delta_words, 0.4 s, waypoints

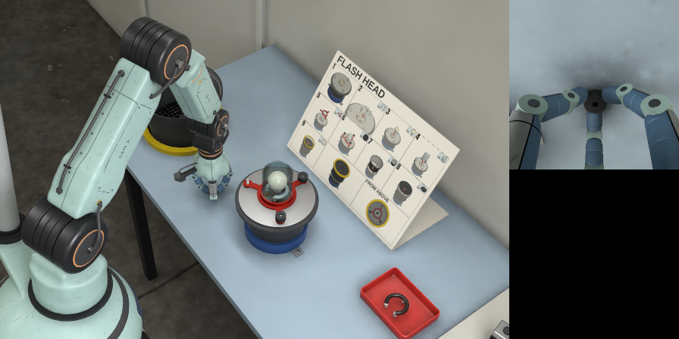R -105 1389 1151, 0 100 0, -9 0 100, 19, tips 0 -16 146, 16 9 146, -16 9 147. Base. Camera 1408, 0 75 66, 100 0 0

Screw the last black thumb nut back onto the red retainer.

R up 42 close 16t500512494i485492491m517490490 B500500500
